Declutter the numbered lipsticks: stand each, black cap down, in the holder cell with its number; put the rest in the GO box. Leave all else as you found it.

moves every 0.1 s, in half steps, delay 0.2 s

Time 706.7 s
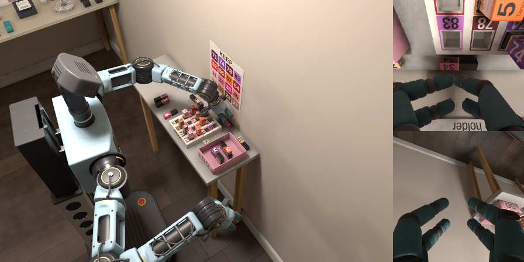C551 R515757371528588538420500560027t519478631i519521631m481521631r481479631e433722316 L520788508532593520447500585000t502500632i519486607m481488605r481513606e433736529

L496518502
L487504518
L477500533t500501500
L468500549
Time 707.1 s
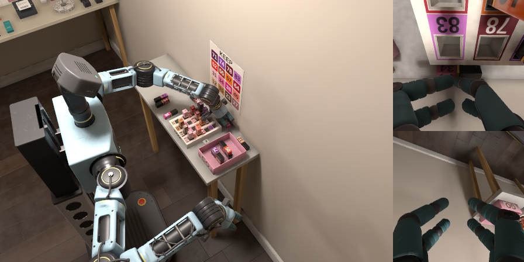C551 R516757371528588538420500560027t519478631i519521631m481521631r481479631e433722316 L521795509532593520447500585000t501499633i519487606m481488605r481513606e433739528

L464500555e466496545
L462500559t500502500e460494547
L462500559
L462500559
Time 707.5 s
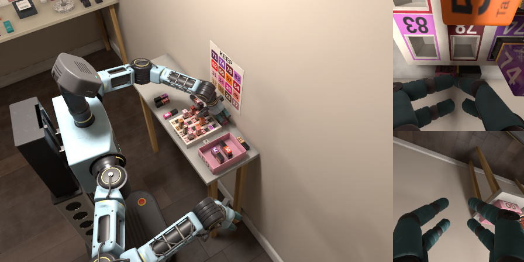C551 R516757371528588538420500560027t519478631i519521631m481521631r481479631e433722316 L517795516532593520447500585000t501499632i519487606m481488605r481513606e428739534

L462500559
L462500559
L462500559
L462500559
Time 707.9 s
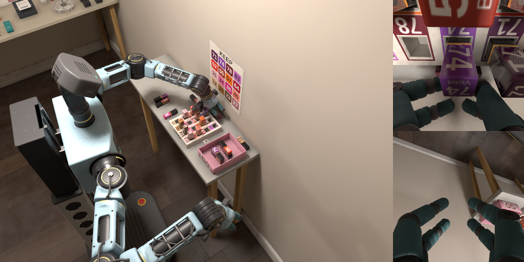C551 R516757371528588538420500560027t519478631i519521631m481521631r481479631e433722316 L510795525532593520447500585000t501499632i519487606m481488605r481513606e421739542

L463500557
L463500557
L463500557t500500501
L462500559
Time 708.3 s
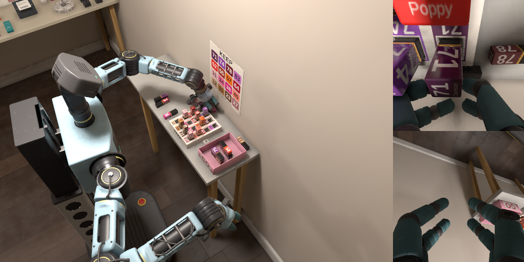C551 R516757371528588538420500560027t519478631i519521631m481521631r481479631e433722316 L504795535532593520447500585000t501500632i519487606m481488605r481513606e414739547

L462502559t500501501
L463502560e458490522
L462502559
L462502559
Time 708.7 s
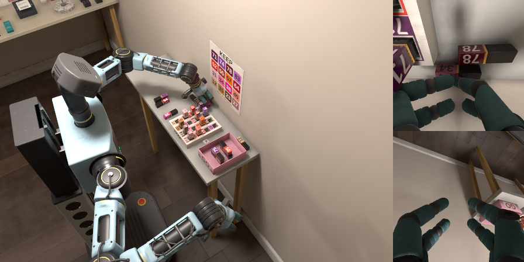C551 R516757371528588538420500560027t519478631i519521631m481521631r481479631e433722316 L498795545532593520447500585000t501499632i519487606m481488605r481513606e406738552

L462502559t500503501
L462502559
L462502559
L463502557
